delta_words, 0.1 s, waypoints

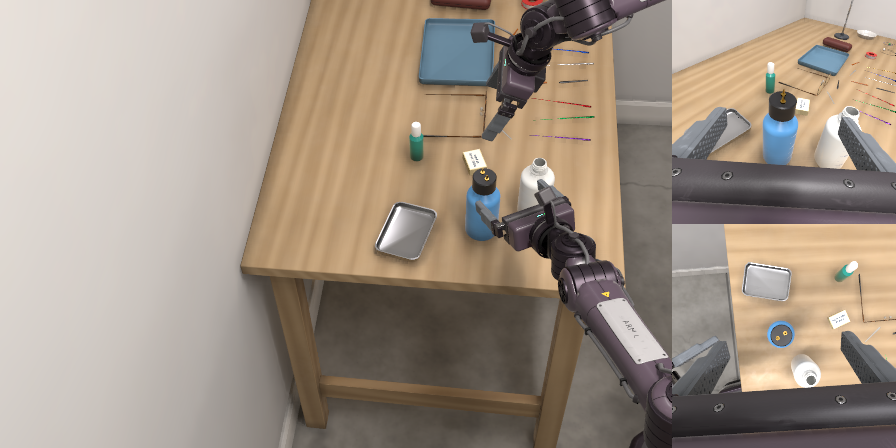R 175 1106 1126, -35 93 12, 16 -7 98, 110. L 207 1238 1031, -33 31 89, 94 0 35, 110. Camera 1450, -7 78 62, 100 8 0

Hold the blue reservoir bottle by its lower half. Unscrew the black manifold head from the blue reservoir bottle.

R down 22 L down 22 tipaway 0
